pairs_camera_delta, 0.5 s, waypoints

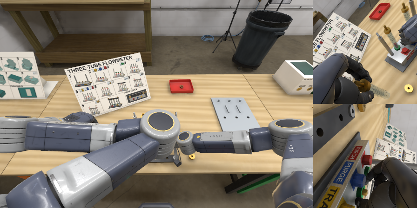R -5 140 736, -3 -11 99, -100 1 -3, 15, tips 14 26 125, 15 68 125, 6 45 65, -10 42 57, -22 41 52. L -236 113 519, 2 63 77, -34 73 -59, 13, tips 14 -31 124, 23 -59 125, 6 -58 125, -10 -43 56, -22 -42 51. Base. Head 0 49. Camera 699, 0 -66 -75

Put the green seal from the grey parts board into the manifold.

R: position x=+1 y=+0 z=-33 rotation rx=-0.1 ry=+0.3 rz=+0.4 grip=+3 thumb thumb_x=+1 thumb_y=-3 thumb_z=+0 index index_x=+0 index_y=+1 index_z=+0 middle middle_x=+0 middle_y=-1 middle_z=+6 ring ring_x=+0 ring_y=-1 ring_z=+4 little little_x=+1 little_y=-2 little_z=+3 | L: position x=+0 y=+0 z=+0 rotation rx=+0.0 ry=+0.0 rz=+0.0 grip=-13 thumb thumb_x=+2 thumb_y=-22 thumb_z=-7 index index_x=-1 index_y=+9 index_z=-3 middle middle_x=+0 middle_y=+10 middle_z=-5 ring ring_x=+0 ring_y=+0 ring_z=+0 little little_x=+0 little_y=+0 little_z=+0 | base forward=+0 left=+0 turn_left=+0.0
